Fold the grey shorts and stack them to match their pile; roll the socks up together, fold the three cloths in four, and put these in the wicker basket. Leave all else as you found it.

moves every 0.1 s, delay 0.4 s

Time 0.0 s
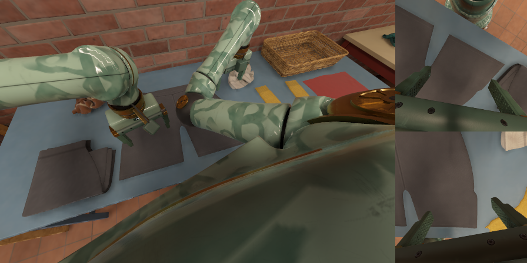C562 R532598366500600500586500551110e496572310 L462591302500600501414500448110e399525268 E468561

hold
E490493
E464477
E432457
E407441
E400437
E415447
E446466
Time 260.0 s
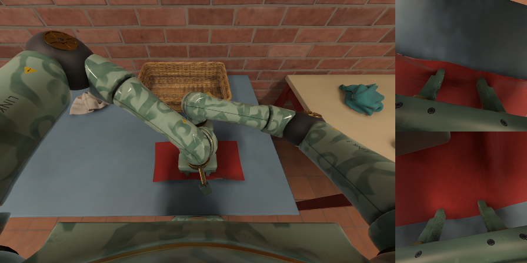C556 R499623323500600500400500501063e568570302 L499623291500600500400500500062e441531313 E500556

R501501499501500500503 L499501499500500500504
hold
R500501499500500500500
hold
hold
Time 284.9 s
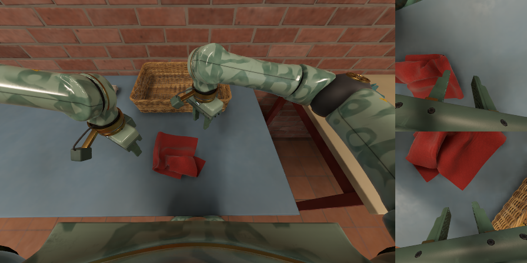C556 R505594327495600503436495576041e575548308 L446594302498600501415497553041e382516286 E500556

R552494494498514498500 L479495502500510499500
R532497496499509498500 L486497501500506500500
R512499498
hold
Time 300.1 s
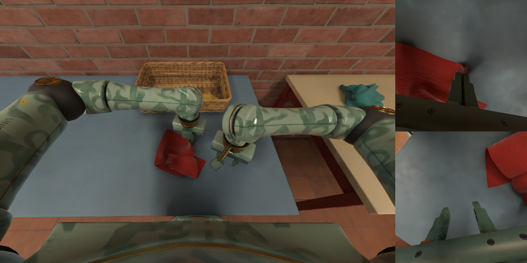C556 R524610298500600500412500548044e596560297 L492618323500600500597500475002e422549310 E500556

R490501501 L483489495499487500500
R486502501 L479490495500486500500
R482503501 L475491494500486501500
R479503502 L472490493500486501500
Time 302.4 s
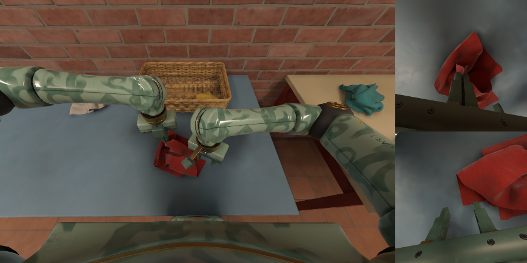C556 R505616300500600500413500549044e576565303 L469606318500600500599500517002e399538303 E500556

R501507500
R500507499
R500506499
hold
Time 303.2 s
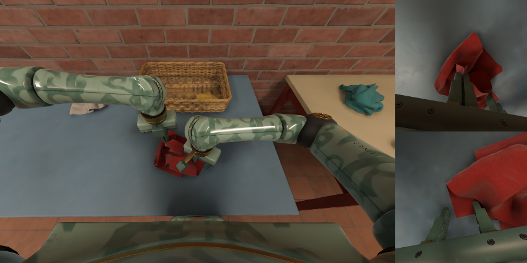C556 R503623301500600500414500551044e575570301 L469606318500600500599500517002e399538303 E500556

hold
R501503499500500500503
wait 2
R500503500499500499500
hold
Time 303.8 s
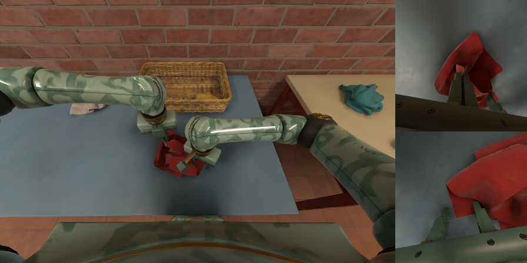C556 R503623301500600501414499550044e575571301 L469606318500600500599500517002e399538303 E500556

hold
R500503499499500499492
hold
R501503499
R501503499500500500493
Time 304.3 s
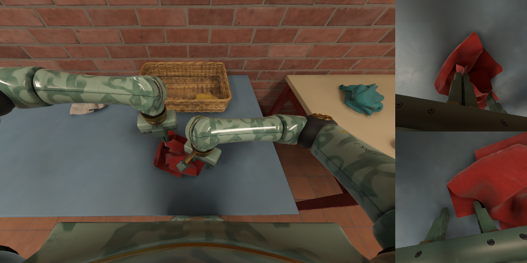C556 R503623301499600501414499550046e575571300 L469606318500600500599500517002e399538303 E500556

hold
R501503499499500499497
hold
R502503499499500499491
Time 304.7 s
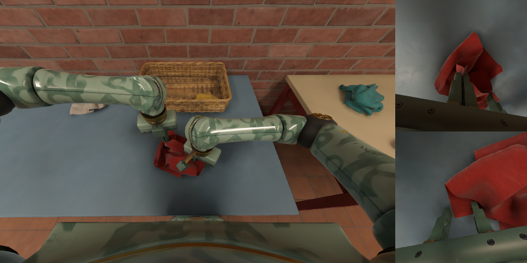C556 R503623301500600500414499550038e575571300 L469606318500600500599500517002e399538303 E500556

hold
R501503499500500499503
R501503499
R501503499499500499490
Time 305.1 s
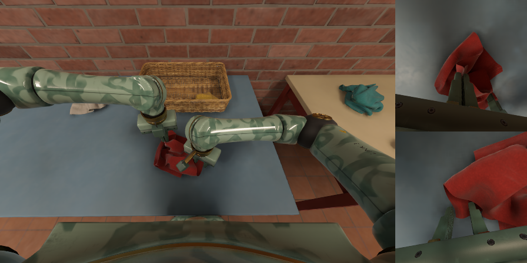C556 R502623301499600501414499550029e575571300 L469606318500600500599500517002e399538303 E500556

R501503499499500500490
hold
hold
R501503499500500499494
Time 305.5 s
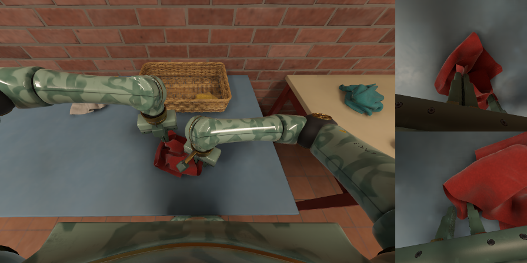C556 R503623301500600501414499550023e575571301 L469606318500600500599500517002e399538303 E500556

hold
hold
R501503499499500499504
R501503499499500499495
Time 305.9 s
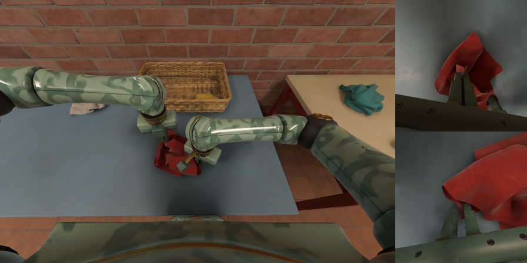C556 R503623301499600501413499550013e575571300 L469606318500600500599500517002e399538303 E500556

hold
hold
hold
hold
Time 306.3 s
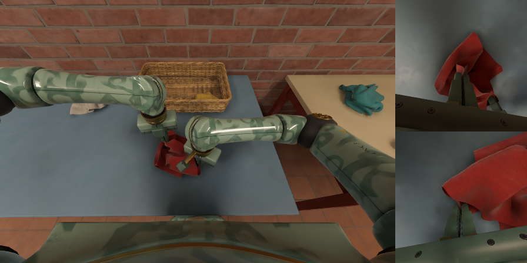C556 R503623301500600501413500550008e575571301 L469606318500600500599500517002e399538303 E500556

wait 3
R503494500500503500500 L498497500500495500500
R505485501500505500500 L497495501500490500500
R506478502500506500500 L497493501500488500500
R506477503499506500500 L497492500499488501500
R507477504499506500500 L497490501499489501500
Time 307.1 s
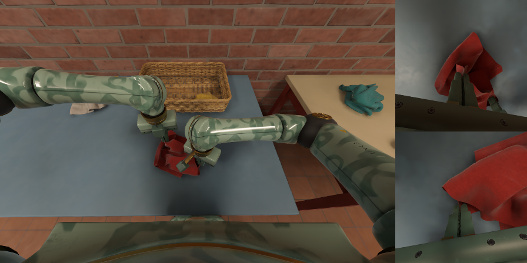C556 R503623301500600500414500551002e575570301 L469606318500600500598500517002e399538303 E500556

R508476504500506500500 L498489502500489500500
R508476505500506499500 L498488501500488500500
R508476505500506499500e507482504 L498488501500488500500
R510475507500509500500 L497486502500487500500
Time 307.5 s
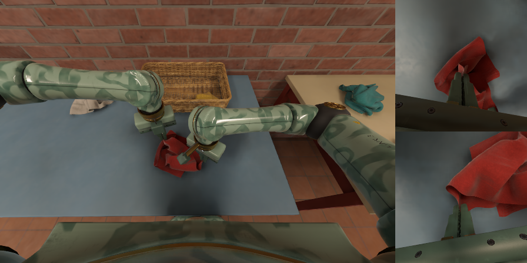C556 R506613302500600500419500559002e578562304 L467603318500600500593500536002e398534302 E500556

R512475508500512500500 L497485503500486500500
R514474509500513500500 L498482503500485500500
R515475510500513500500 L498481503500485501500
R517474513500513499500 L498478505500484501500
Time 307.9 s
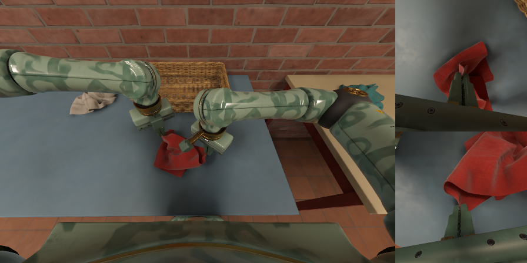C556 R509603304500600500425500566002e581555305 L467598319500600500586500550002e398531302 E500556

R518474514499513499500 L499477506500485500500
R518473515500514500500 L499475506500485500500
R517473515500514500500 L498475506500485500500
R517472516500513499500 L498474506500485500500
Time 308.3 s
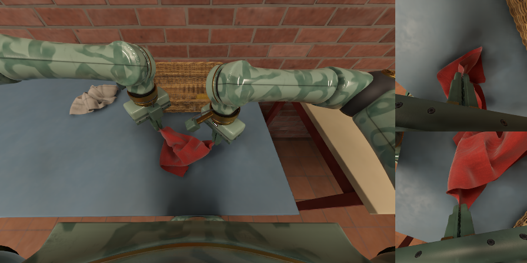C556 R515592308499600501439499579002e587545305 L466590321500600500573500569002e397525300 E500556

R516472516500513499500 L498474506500485500500
R514473515500514500500e508482494 L498473506500484500500
R512473514500513500500 L498473507500485500500
R511472514500510500500 L498474507500488501500
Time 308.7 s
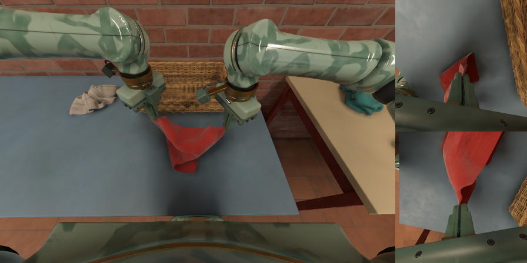C556 R523580315500600500456500590002e593534303 L465579324500600500555500584002e397517299 E500556

R509472514500508500500 L498474507500490501500
R509472514500507499500 L498473508500490500500
R508472513501507499500 L498473508500491500500
R507471513501507500500 L497472508500491500500
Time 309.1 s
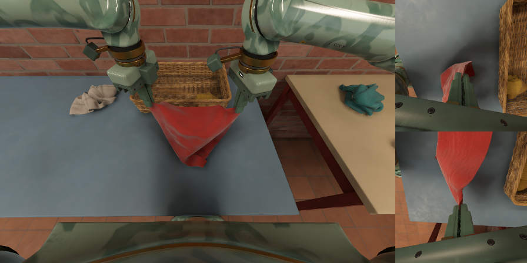C556 R530567322500600500476500597002e598523299 L464566327500600500533500594002e398507296 E500556

R507471513500507500500 L497471508500491500500
R507471514500507500500 L498471509500491500500
R506472513500507500500 L497471510500491500500
R505471513500507500500 L497469510500491500500
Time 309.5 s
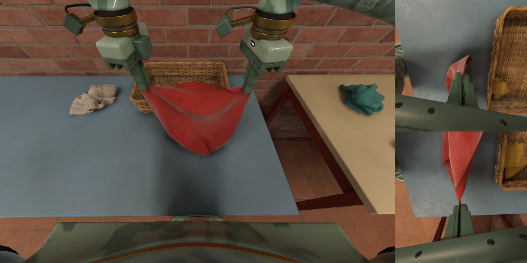C556 R533556327500600500485500599002e597516298 L463556330500600500521500598002e400502294 E500556

R504473512501506499500 L498471509500491500500
R502482508501504499500 L498482506
L499494502
R501500500500500500500
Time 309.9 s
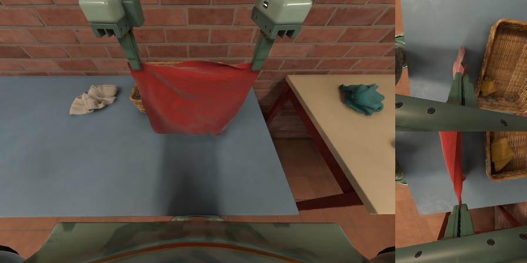C556 R536543333499600500496500600002e595508296 L462543334500600500507500600002e403495292 E500556

hold
hold
hold
hold
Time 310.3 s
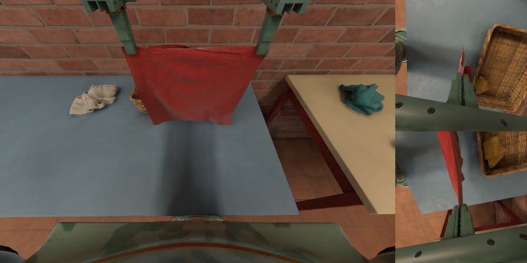C556 R537537336500600500500500600002e593503295 L461537337500600500501500600002e406491291 E500556

hold
hold
L500499499
hold
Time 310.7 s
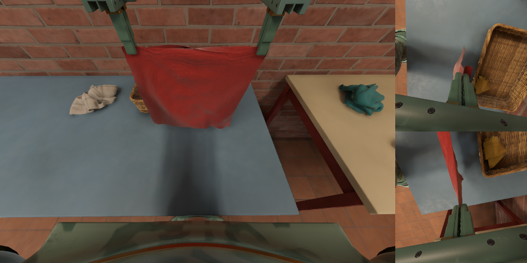C556 R537538336500600500500500600002e593503295 L461537337500600500501500600002e406491291 E500556

hold
hold
hold
hold
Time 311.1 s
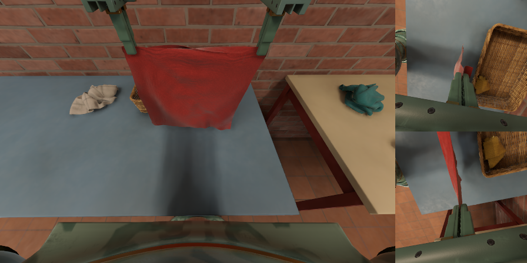C556 R537538336500600500500500600002e593503295 L461537337500600500501500600002e406491291 E500556

hold
hold
hold
hold
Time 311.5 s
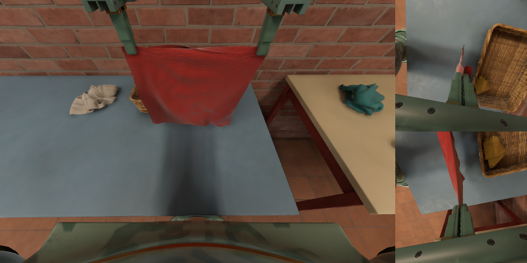C556 R537538336500600500500500600002e593503295 L461537337500600500501500600002e406491291 E500556

hold
hold
hold
hold
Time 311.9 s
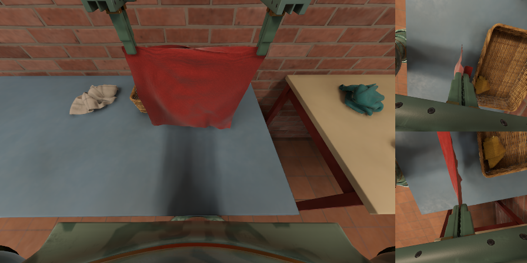C556 R537538336500600500500500600002e593503295 L461537337500600500501500600002e406491291 E500556

hold
hold
hold
hold
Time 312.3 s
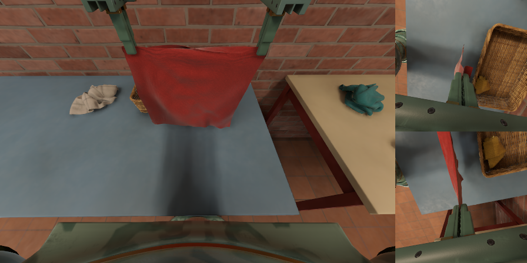C556 R537538336500600500500500600002e593503295 L461537337500600500501500600002e406491291 E500556

hold
hold
hold
hold
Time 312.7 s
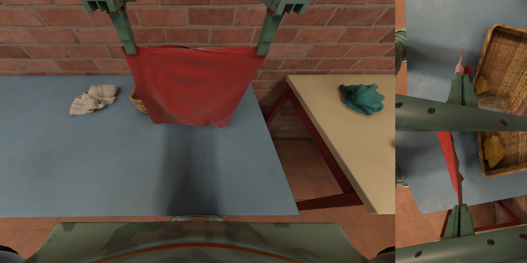C556 R537538336500600500500500600002e593503295 L461537337500600500501500600002e406491291 E500556

R500500512 L500503511
R499500523 L500506523
R499501526 L500509526e513506511
R500502522 L499509522
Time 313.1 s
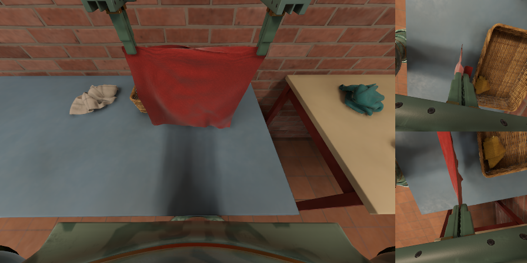C556 R537538336500600500500500600002e593503295 L461537337500600500501500600002e406491291 E500556

R500501514 L500509514
R500502508 L500511508
R500507504 L500513504
R500511500 L500515501
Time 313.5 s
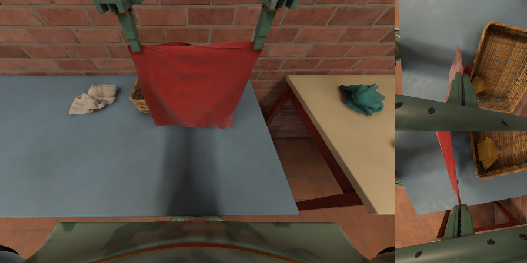C556 R537538345500600499500501600002e588504297 L462540345500600499501501600002e410493294 E500556

R500515498 L500516498
R500518496 L499517495
R500518489e512514501 L500516489500499500500
R501516480 L500516481
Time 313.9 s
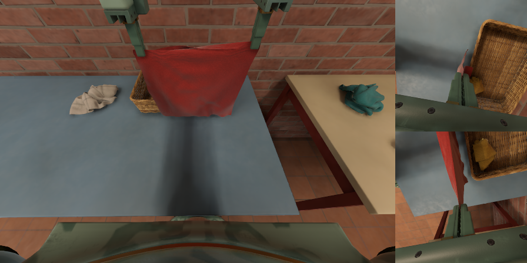C556 R537540349500600500500500600002e586506300 L462545349500600500501500600002e411497297 E500556

R501515472 L500515472
R500515468 L500515468
R500516470 L500516470
R501517474 L500517473
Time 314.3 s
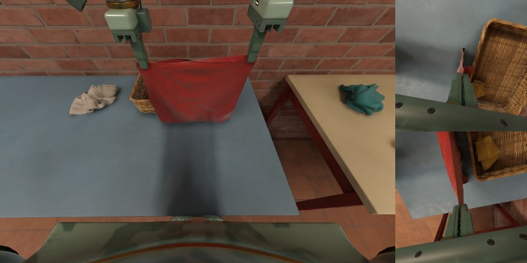C556 R537548345500600500500500600002e589511300 L462553346500600500500500600002e408500298 E500556

R501519475 L500518475
R501519475 L500519476
R500519476 L500520477
R500520477 L500520477
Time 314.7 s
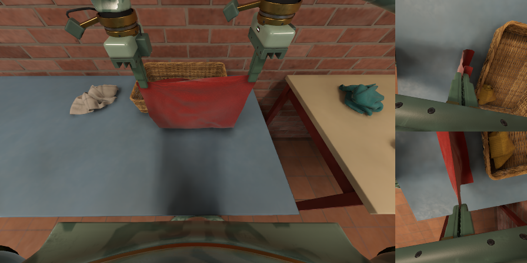C556 R537555333500600501500499600002e597514297 L462560334500600500500500600002e401501295 E500556

R501520477 L499520477
R501519477 L500520477
R500521476 L500521476e496504499
R500522475 L500521475500500501500
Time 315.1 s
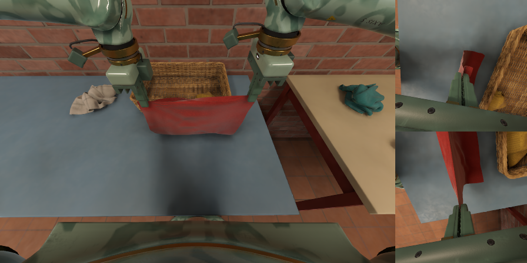C556 R537564323500600500500500600002e602518295 L461569324500600500500500600002e397504293 E500556

R501523474 L500522475
R501522475 L500522475500500500500
R501519477e504516499 L500520477
R500517480e502514500 L500517479
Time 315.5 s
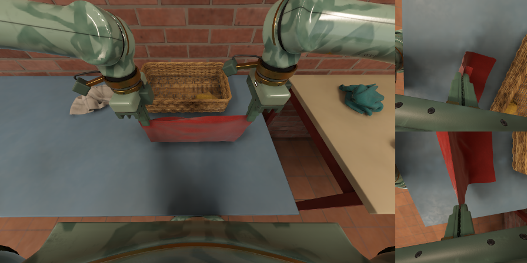C556 R537574313500600500500500600002e606523294 L461579314500600500500500600002e394507293 E500556

R500514483 L500514483
R501510485 L499510486
R501509487 L500508487
R500507489 L500507489
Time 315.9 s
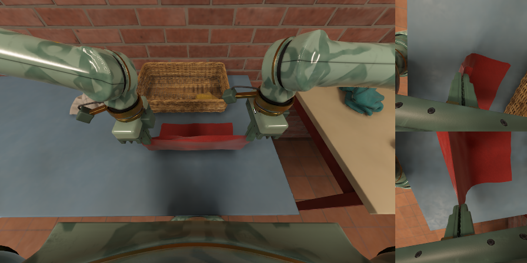C556 R537583303500600500500500600002e608528293 L461588303500600500500500600002e393510294 E500556

R500505491 L500506491
R500503493 L499504493
R501502496
L500500499
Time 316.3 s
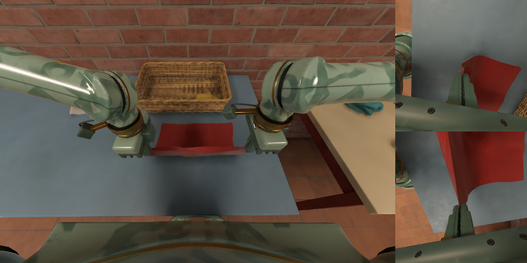C556 R537588296500600500500500600002e609532293 L461593297500600500500500600002e393513295 E500556

hold
hold
hold
B499500500
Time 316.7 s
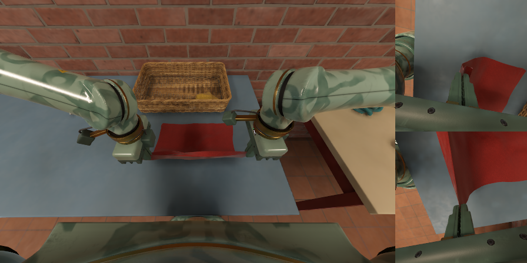C556 R537589295500600500500500600002e609533293 L461594295500600500501500600002e393513295 E500556

B491500500
R500499499 B478500500
B470500501
B474499501
B487499500
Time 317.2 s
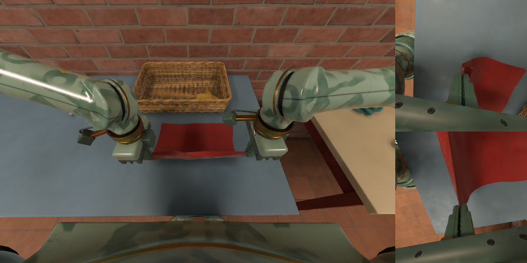C556 R537589295500600500500500600002e609533292 L461594295500600500501500600002e393513295 E500556

hold
hold
hold
hold
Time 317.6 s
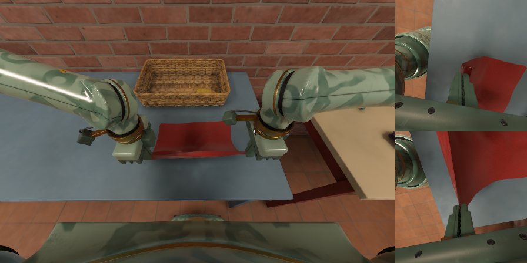C556 R537589295500600501500499600002e609533295 L461593296500600501501499600002e394513298 E500556

hold
hold
hold
hold
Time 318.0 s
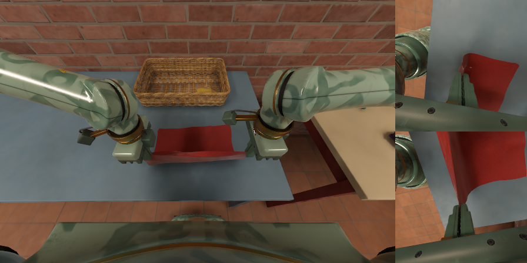C556 R537589295500600500500500600002e609533293 L461594295500600500501500600002e394513295 E500556

R500500510 L500500505500499500500
R499501522500499500500 L500501512
R499502526500498500500 L499502515500498500500
R499502525 L499503515
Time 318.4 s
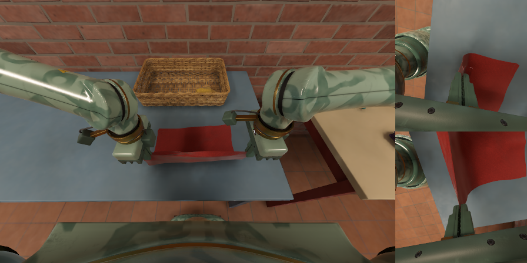C556 R537589295500600500500500600002e609533292 L461594295500600500501500600002e393513295 E500556

R499502524501499500500 L499504514
R499503523501498500500 L500504515501499500500
R499505523500498500500 L499506516500498500500
R499507523500498500500 L499508516500498500500
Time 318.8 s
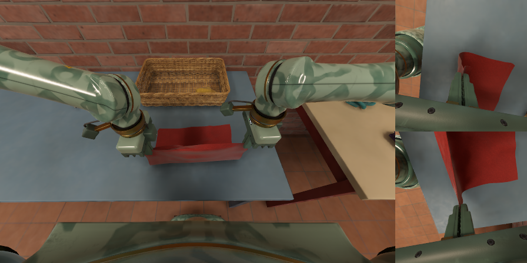C556 R536590303500600499499501600002e608534293 L461594300500600500498500600002e393514295 E500556

R498511522 L499510517500497500500
R498513520501498500500 L499511517
R499514520 L499512517501498500500
R499515519501498500500 L499513516501498500500
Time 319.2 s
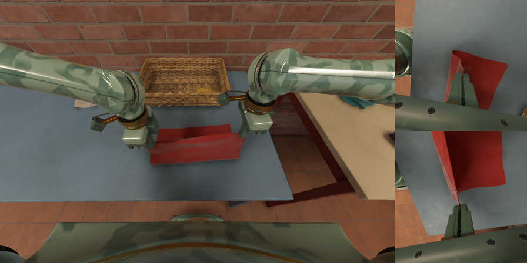C556 R536592314500600499496501600002e606536295 L461597307500600499497501600002e394516296 E500556

R499516518 L499514515
R499517517 L499515514
R498519516 L500515513
R498520515 L500516513
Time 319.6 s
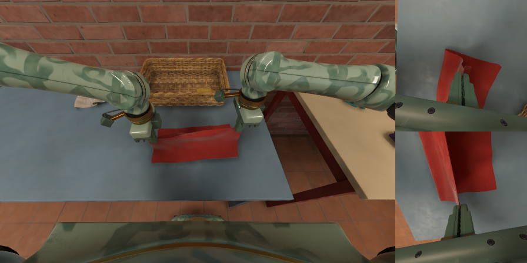C556 R536597323500600500493500600002e603540297 L461602315500600500493500600002e395520298 E500556

R499519514 L500516512
R499518512 L499515510
R500516510 L499513508
R500515509 L500511507
